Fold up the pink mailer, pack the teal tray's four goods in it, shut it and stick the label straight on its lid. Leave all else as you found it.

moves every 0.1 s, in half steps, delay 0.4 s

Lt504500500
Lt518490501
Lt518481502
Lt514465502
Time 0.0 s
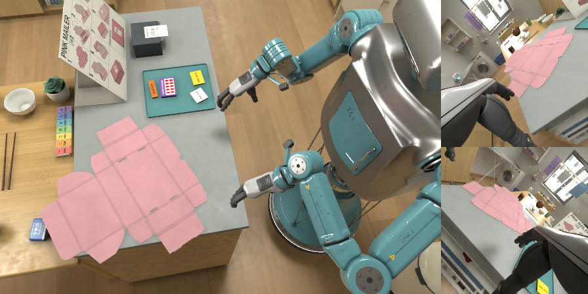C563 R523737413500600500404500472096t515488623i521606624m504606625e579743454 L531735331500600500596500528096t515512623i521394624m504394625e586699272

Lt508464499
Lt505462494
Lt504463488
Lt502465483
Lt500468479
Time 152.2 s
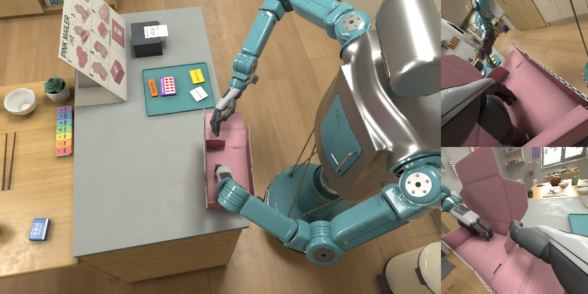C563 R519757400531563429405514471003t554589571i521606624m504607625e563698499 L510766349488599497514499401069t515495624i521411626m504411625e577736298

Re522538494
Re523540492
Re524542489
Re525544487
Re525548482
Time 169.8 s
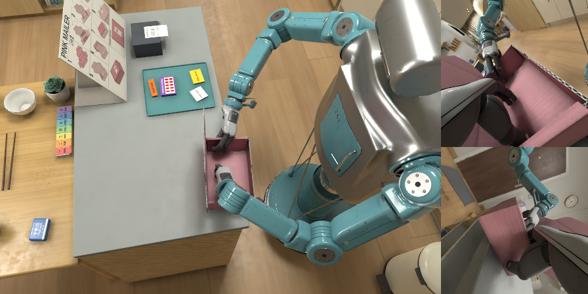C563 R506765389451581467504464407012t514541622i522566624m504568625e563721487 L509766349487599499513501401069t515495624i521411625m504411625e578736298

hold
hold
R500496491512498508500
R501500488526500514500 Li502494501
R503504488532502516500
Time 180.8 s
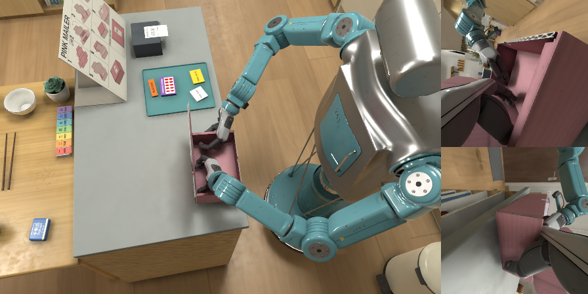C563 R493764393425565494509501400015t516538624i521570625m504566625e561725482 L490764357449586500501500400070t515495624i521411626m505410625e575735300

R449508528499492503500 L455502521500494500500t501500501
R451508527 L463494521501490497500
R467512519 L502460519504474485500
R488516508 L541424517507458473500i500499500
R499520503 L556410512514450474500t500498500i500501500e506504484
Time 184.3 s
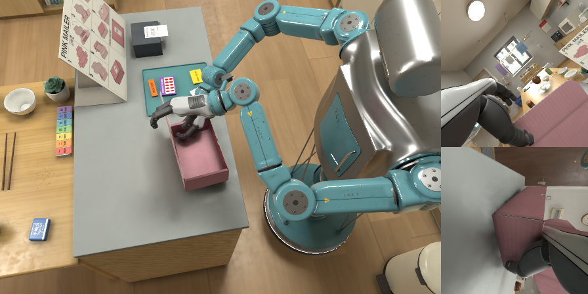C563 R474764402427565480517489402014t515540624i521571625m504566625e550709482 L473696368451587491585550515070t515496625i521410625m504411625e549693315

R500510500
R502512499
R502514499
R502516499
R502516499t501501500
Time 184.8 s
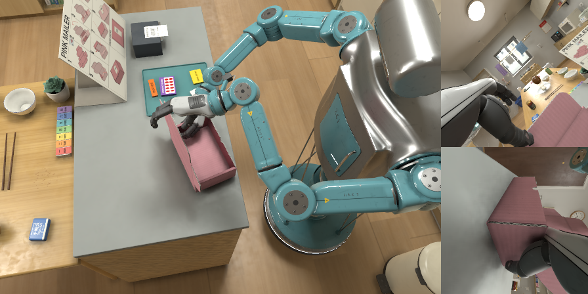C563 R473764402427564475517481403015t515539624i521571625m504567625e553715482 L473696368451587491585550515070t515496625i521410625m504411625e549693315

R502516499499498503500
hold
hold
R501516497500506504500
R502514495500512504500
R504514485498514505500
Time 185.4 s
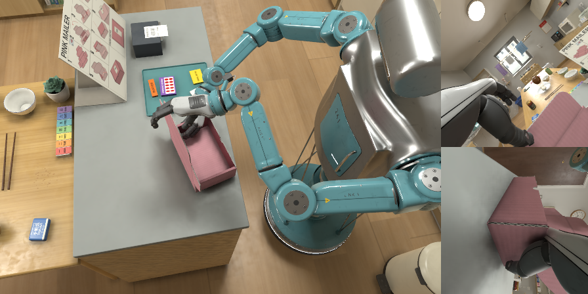C563 R474765402428565475516481403015t515539624i521571625m504567625e553716482 L473696368451587491585550515070t515496625i521410625m504411625e549693315

R503514488498516505500e462440493
R507512490498516505500e458434486
R504514498501518506500e465444481
R502514499501518506500e473462479
R501514502502520505500
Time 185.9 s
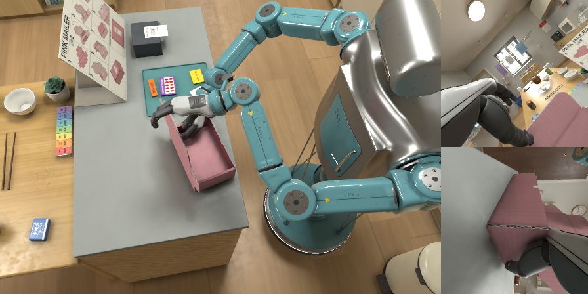C563 R473765401427565480509481402015t515539624i521571625m504568626e550710482 L473696368451587491585550515070t515496625i521410625m504411625e549693315

R503514501
hold
hold
L498508496500496500500i500502500m500502500
L496516491500492500500t500494500i500507500m500508500e498494496
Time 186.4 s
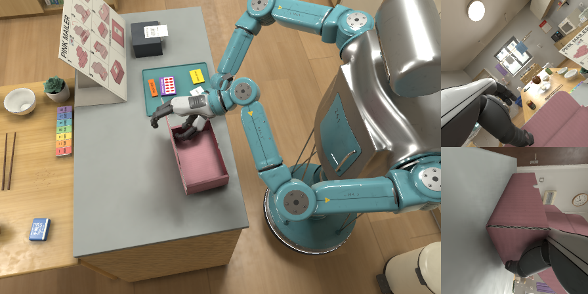C563 R474765401424565490496480402015t515539624i521571625m504568626e541695479 L473696368451587491585550515070t515496625i521410625m504411625e549693315

L495520489502490499500t500490500i500512500m500512500e498490496
L495518489502490499500i500512500m500512500e499494498
L497520493500494500500t500491500i500512500m500512500e501502497
L497522497t500491500i500505500m500505500
L497522499t500490500i500505500m500505500
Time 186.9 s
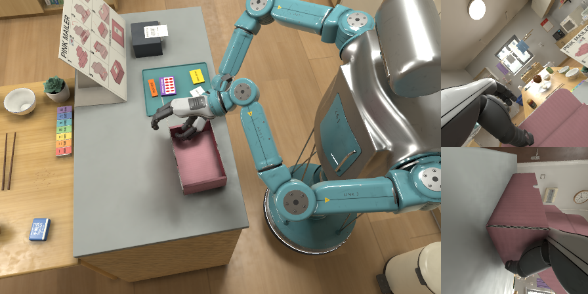C563 R474765401424565492494480402015t515539624i521571625m504568626e541694478 L473697367451587490585550517067t515495625i521413625m504413625e549693315

L500520500t500500499m500501500
L500518500t500499499i500506499m500504499
L498518501i500501500m500501500
L497514499t500495500i500501500
hold
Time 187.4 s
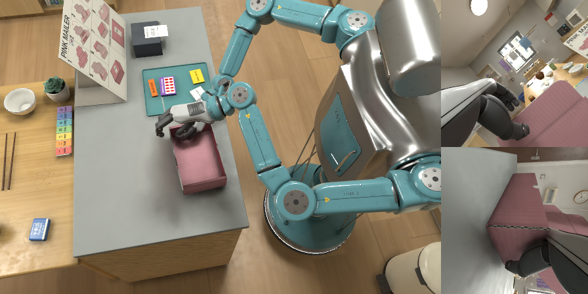C563 R474765401424565492494481402015t515539624i521571625m504568626e541694478 L472702366451587488584550522037t515480625i521427626m504428625e549693314

Lt500499500m500501500
Lt500499500i500501500
Lt500499500i500502500m500502500
Lt500496500i500505500m500505500
Lt500496500i500505500
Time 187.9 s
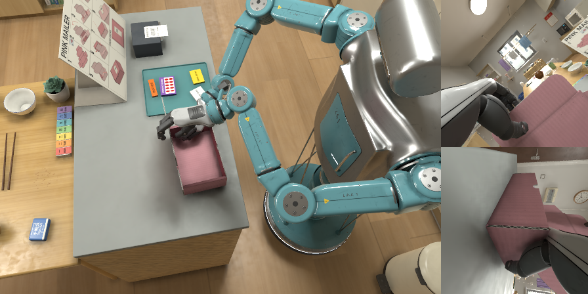C563 R474765401424565492494480402015t515539624i521571625m504568626e541694478 L472706366451587488584550522032t515478624i521431625m504430625e549695314

Lt500496500i500505500m500505500
Lt500496500i500505500m500505500
Lt499496500i500505500m500505500
Lt499496500i500505500m500505500
Lt500496500i500505500m500505500
Lt500496500i500505500m500505500
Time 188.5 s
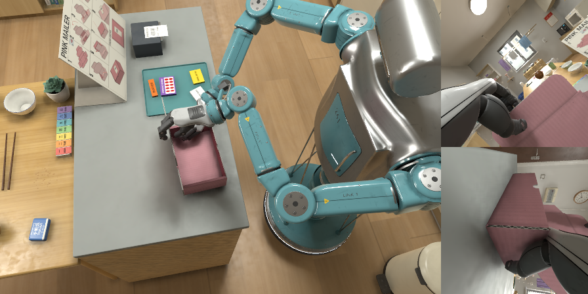C563 R474765401424565492494481402015t515539624i521571625m504568626e541694478 L472706366451587488584550522020t516472624i521437625m504436625e549695314

Lt500496500i500506500m500505500
Lt500496500i500506500m500505500
Lt500496500m500505500
Lt501494498i500506497m500502499
Rt499501499m500497499 Lt502480492i499515492m500505496
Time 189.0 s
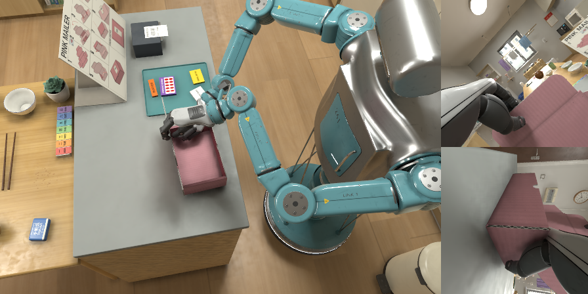C563 R474765401424565492494480402015t515539624i521571625m504568626e541694478 L472706366451586488584550522007t515466624i521444626m504444625e549695314

Lt504468484i498522488m501509494
Lt504466482i497521489m501510494
L500500500499500503500t504467483i497521489m501510494
L507500501496500515500i497522489m500511494
L515504504493500527500
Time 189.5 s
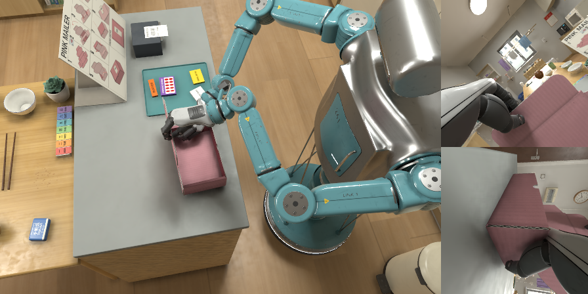C563 R474765401424565492494481402015t515540624i521571625m504568626e541694478 L472706366452587488584550522000t516463624i522449624m504448624e549695314

L520506504491500533500
L520506504492500535500
L518508505491500533500e507516490
L515510504492500530500e504514494
L515512504492500530500e505516496
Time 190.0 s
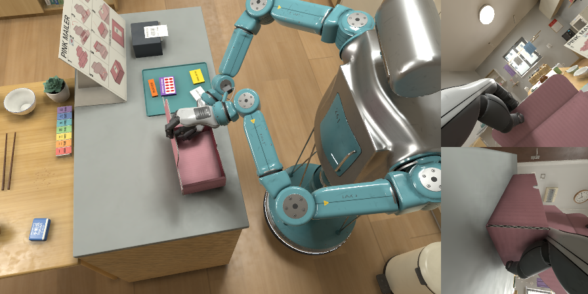C563 R474765401424565492493481402015t514539623i521571625m504567625e541694478 L474706366441579485577561520000t516462623i522450625m507449624e550698312

R502514499500502504500t501501500 L514514502491500533500e506520499
L517520503489500538500e508522503
L520526504489500543500
L518530505490500540500
L512532503490500535500
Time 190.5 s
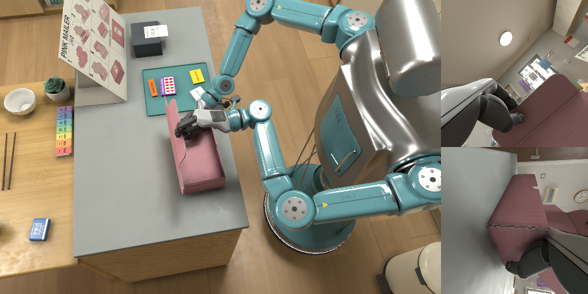C563 R474765401424565492493481402015t514539623i521571625m504567625e540694478 L479707367421558480556582515000t516462623i522449625m507449624e552703310

L510534502491500533500
L508536503492500530500e517542518
L503536503493498523500e519542518
L501536502494498516500t505470484i497523488m498512493e516536517
Rt501501500 L498536501496500511500e516530515
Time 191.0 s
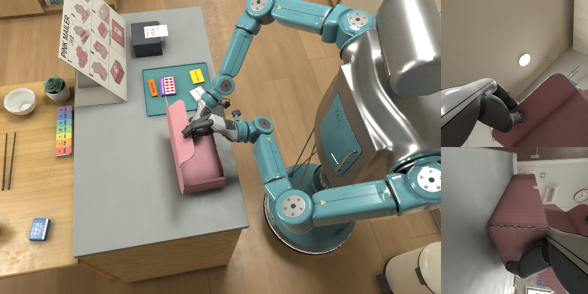C563 R474765401424565493493480402015t514539624i521571625m504567625e541694478 L484711368406525476524597507000t516461623i522449625m507448624e554709312

L498536501495500509500e516528515
L496532500498500505500e516524515
L491532500e514520511
L488530499e511520510
L488530499e510518508
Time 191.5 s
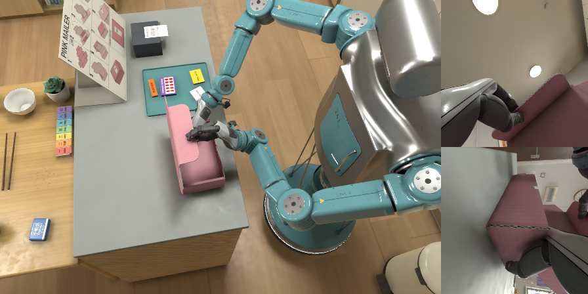C563 R474765401424565493493480402015t514539624i521571625m504567625e540694478 L485717369403505475505600502000t516461623i521450625m509449624e558718316

L491524500t505467482i498520489e510512507
L493520499
hold
hold
hold
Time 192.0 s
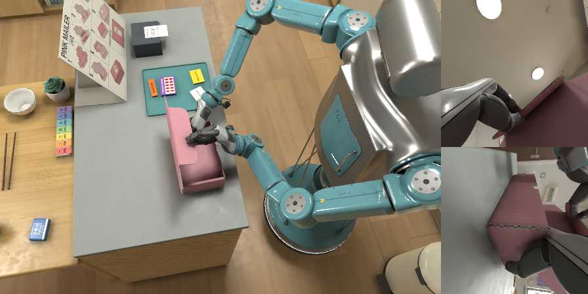C563 R474765401424565493493480402015t515539624i521571625m504567625e540694478 L485722369403501476501600501000t516463624i521450625m508448624e561723318

hold
hold
hold
Lm496514493
hold
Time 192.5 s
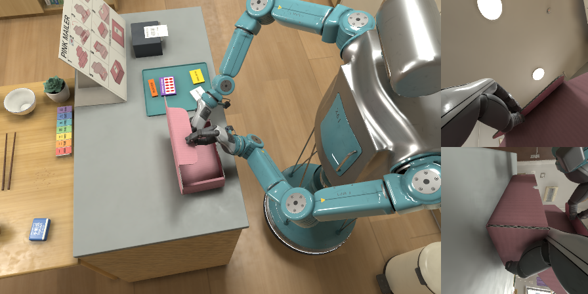C563 R474765401424565493493480402015t515539624i521571625m504567625e541694478 L485722369403500476500600501000t517462624i521449625m509447624e562723319

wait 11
Lt506467482m497515492
Rt502501500
Lm498513493
Lm501508497
Lm503506498
Rt500502499
Rm500499499 Lt505468483m502509496
Li497523488m501511495
L494512501t503476489i498518491m500509496
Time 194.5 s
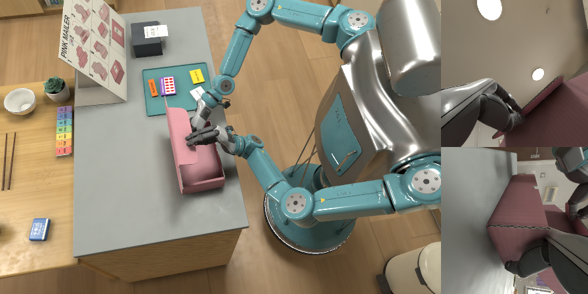C563 R474765401424565493493480402016t516539624i521571625m504567625e540694478 L485722369403500476500600501000t516462624i521449625m502447625e562723319

L496500502501498488500t501491497i499506498m500503499e503506492
L498488501500498487500t500501500i500499500m500499500
L498476501503500488500i500498500m500498500e502502481
L496468500503500488500t500502500i500498500m500497500
L495468498503500483500t500502500i500498500m500497500
L496466500504500480500t500506500i500493500m501494500
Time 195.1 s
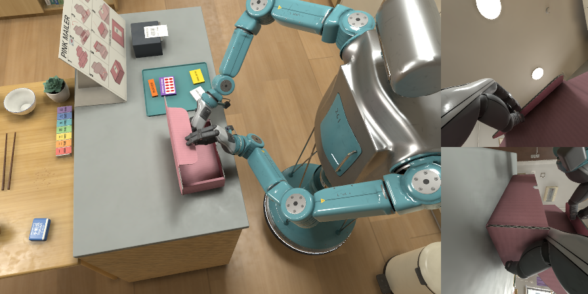C563 R474765401424565493492480402015t515539624i521571625m504567625e540694478 L485722369403502475502600501000t517462624i521448625m503447625e562724318

L515468504505500482500t499511501i500484500m501489500
L535468510505500487500t499511501i500486500m500488500
L547468511504500489500i500492500e498496496
L547468507504498485500m500496500
L543472483507498468500
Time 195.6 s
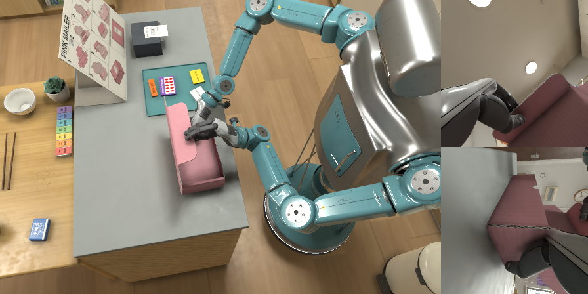C563 R474765401424565493492480402015t515539624i521571625m504567625e540694478 L485714369404516476515599504007t517465624i521443626m504442625e561722314

L539474456513500448500
L539476440516500438500e499494470
L538478439515500436500e494488478
L533480437513500437500e493486485
L527488430511504438500e492478477
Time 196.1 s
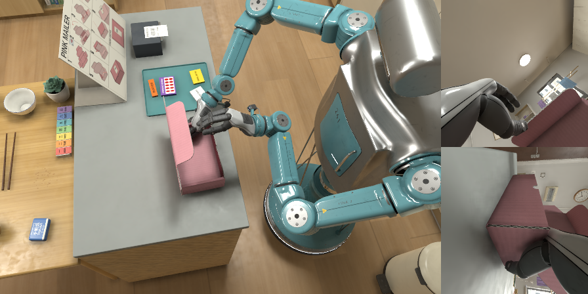C563 R474765401424565493492480402015t515539624i521571625m504567625e540694478 L496706370409534476532594509029t516475624i521431626m504431625e561722311

L520498425502516442500e498478453
L514504419492530444500
L508512413488536446500
L505518414487538449500e520468414
L503524420485540458500e531450394
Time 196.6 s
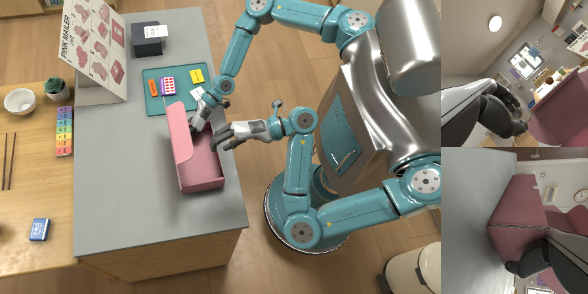C563 R474765401424565493492480402015t515539624i521571625m504567625e540694478 L507702353442580485578559518030t516476625i521431626m504430625e560719304

L503530424483544468500e543446388
L504540432482552484500e561466397
L505548438479558498500e575494415
L505552443477560506500
L503554444477560506500
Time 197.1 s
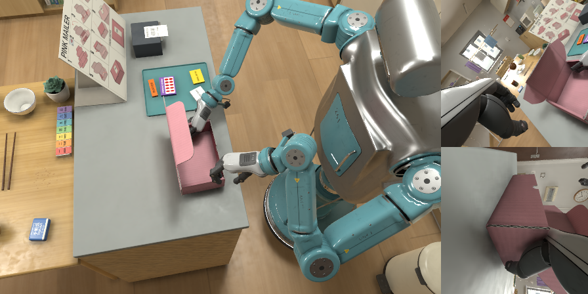C563 R474765401424565493492480402015t515539624i521571625m504567625e540694478 L511706331480597487597518484030t516476625i521431626m504430625e565711282

Rm500499500 L503556444477560506500
L502552446478556506500
L499532465486536504500
hold
L497502499498502501500
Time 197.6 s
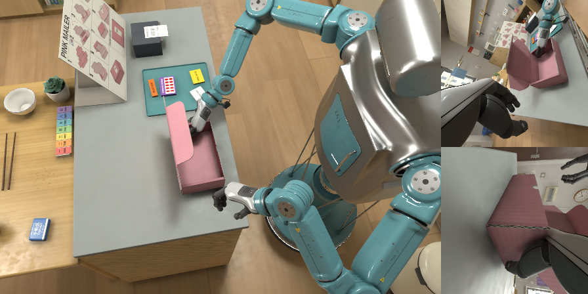C563 R474765401424565493493480402015t515539624i521571625m504567625e540694478 L513718314475594478577506436030t516476625i521431626m504430625e584708261

hold
Rt500501500
hold
Rt500499500m500501500
Rt500499500i500502500m500502500
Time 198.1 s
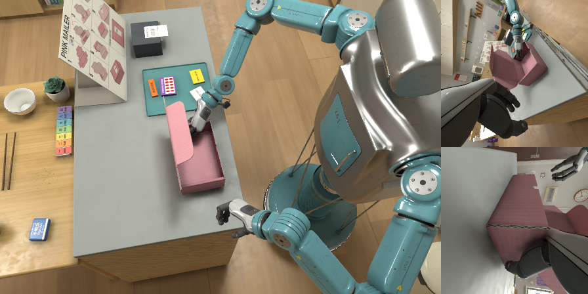C563 R474765401424565493492480402015t515539624i521571625m504567625e540694478 L513725306465591476556500417030t516476625i521431626m504430625e592708256

Rt500498500i500503500m500503500
Rt500497500i500504500m500503500
Rt500491500i500506500m500506500
Rt500478500i500511500m500510500
Rt501471499i500514500m500513500
Rt501478499i500510500m500509500
Rt500492500i500504500m500503500
Rt500501501i500498500
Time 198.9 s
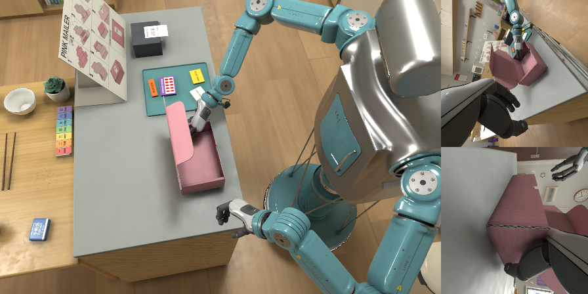C563 R474765401424565493492480402028t515532624i521577625m504573625e540694478 L513725306465591476556500417030t516476625i521431626m504430625e592708256

Ri500496500
Ri500496500
R501508502t500501500i500496500
R503478501
R504444500
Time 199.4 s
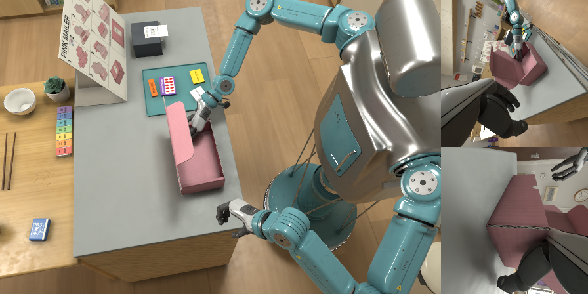C563 R474765401424565493492480402060t515510624i521587625m504582625e540694478 L513725306465591476556500417030t516476625i521431626m504430625e592708256

R508418503
R516416515
R528422531
R538426549
R549428563
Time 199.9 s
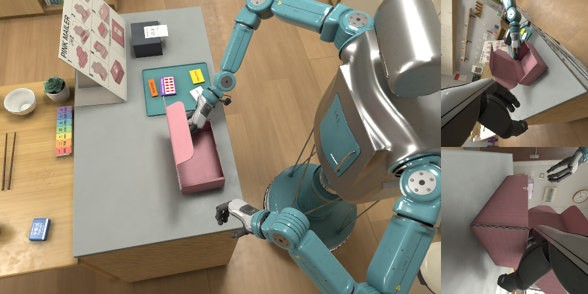C563 R474757401423564493493481402056t515512624i521582625m504582625e540689479 L513725306465591476556500417030t516476625i521431626m504430625e592708256

R552434566
R534460541
R513486514
hold
R498502501
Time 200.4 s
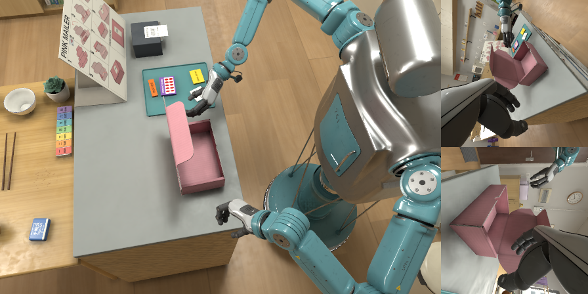C563 R484737413423563493493480402056t515512624i521582625m504582625e550673492 L513725306465591476556500417030t516476625i521431626m504430625e592708256

hold
R501500497500498500500
R502496486497496499500
R507492473495490498500
R514488458492484497500
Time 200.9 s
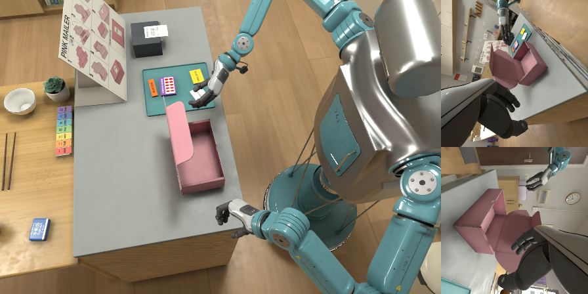C563 R487733417423563493493480402056t515512624i521582625m504582625e557670497 L513725306465591476556500417030t516476625i521431626m504430625e592708256

R520484447489480494500
R526482437488476492500
R535480431489470490500
R543480430491468489500
R547480430492466486500
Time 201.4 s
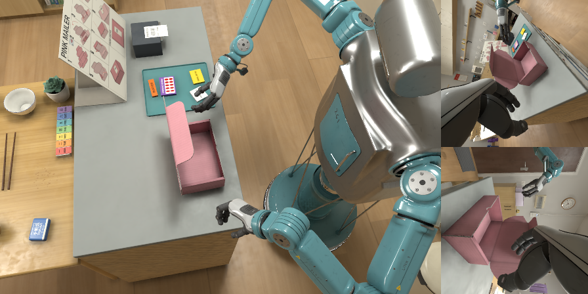C563 R489731409425564483501476403056t515512624i521582625m504582625e556671496 L513725306465591476556500417030t516476625i521431626m504430625e592708256

R551482435493466484500e483532486
R550486442499468483500e482538484
R547490454505470482500e481538482
R541494464508476483500e483540482
R532496474512482483500e485544482
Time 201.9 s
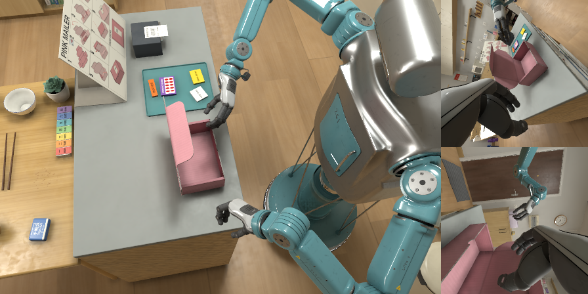C563 R500726390441569458524466409056t515512624i521582625m504582625e551674493 L513725306465591476556500417030t516476625i521431626m504430625e592708256

R518498487517492484500e489548481
R504502498519502485500e492550482
R487504510520512486500e495550485
R473504523520522486500e498548486
R461504535519534485500e503550488
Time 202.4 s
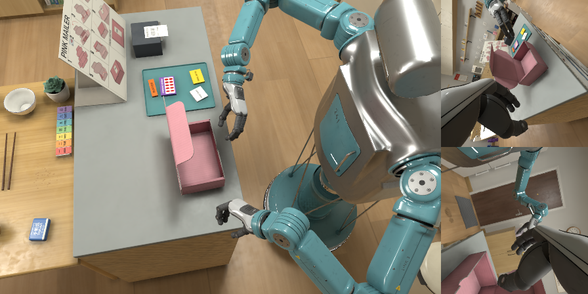C563 R512724380462580453538468414056t515512624i521582625m504582625e547684488 L513725306465591476556500417030t516476625i521431626m504430625e592708256

R455504545519542485500e508552488
R450506554518548485500e510550489
R448506564513554485500e514546492
R450508569510558484500e515544493
R455508574508560483500e515540493
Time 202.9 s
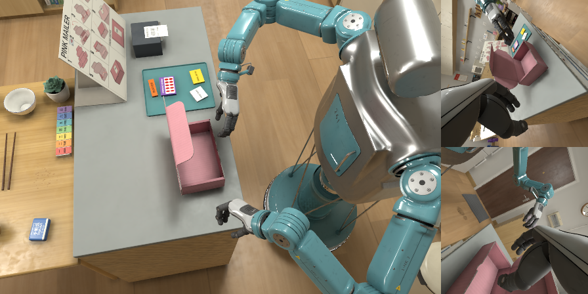C563 R506726386468592476517480403056t515512624i521582625m504582625e546698484 L513725306465591476556500417030t516476625i521431626m504430625e592708256

R462510575506558484500e517538494
R470512573504554485500e517532494
R478512567503550488500e516528497
R483510558502544490500e512524497
R489508547502534490500e510518498
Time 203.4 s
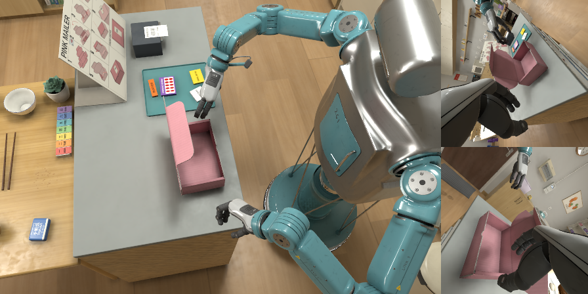C563 R494729405477597500465491407056t515512624i521582625m504582625e549710482 L513725306465591476556500417030t516476625i521431626m504430625e592708256

R492506536501526493500e507512497
R495504522501516497500e506508499
R498504510
R499500503502502499500
hold
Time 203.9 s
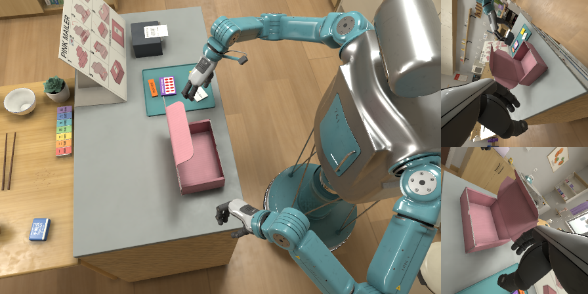C563 R489731421489599508432498427056t515512624i521582625m504582625e553717481 L513725306465591476556500417030t516476625i521431626m504430625e592708256

hold
hold
hold
R502500499
hold
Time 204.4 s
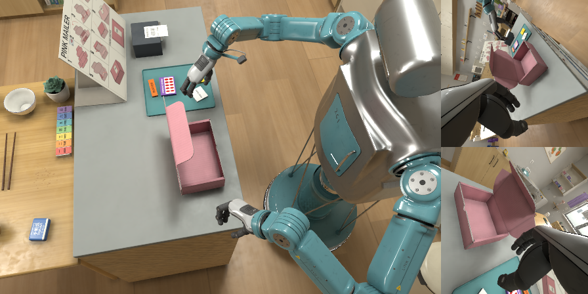C563 R489732424492599509426500432056t515512624i521582625m504582625e554718481 L513725306465591476556500417030t516476625i521431626m504430625e592708256

R502500499
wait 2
B501499500
B504490500
B509475500
B514463500
B516459499
B514464499
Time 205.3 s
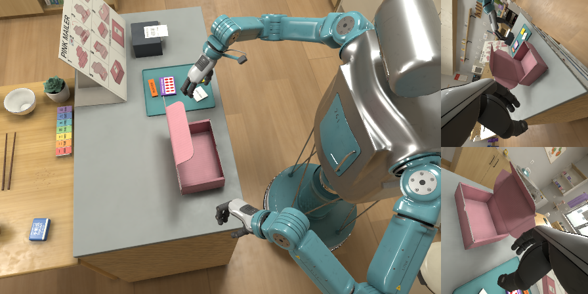C563 R489732424492599509426500432056t515512624i521582625m504582625e554718481 L512725306465591476556500417030t516476625i521431626m504430625e592708256

B508478500
hold
hold
hold
hold
